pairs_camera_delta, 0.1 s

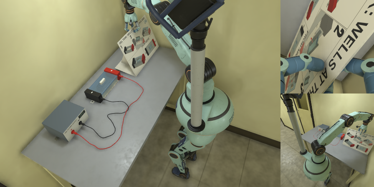R -54 -450 1545, 10 67 74, -88 -29 38, 4, tips 0 -14 133, 7 4 133, -7 5 133. Base. Camera 1078, -9 -67 -74

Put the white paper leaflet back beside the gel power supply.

position x=+19 y=+0 z=-19 grip=-4 thumb thumb_x=+0 thumb_y=+3 thumb_z=-3 index index_x=-4 index_y=-3 index_z=-4 middle middle_x=+4 middle_y=-3 middle_z=-4 | base forward=+0 left=+0 turn_left=+0.0
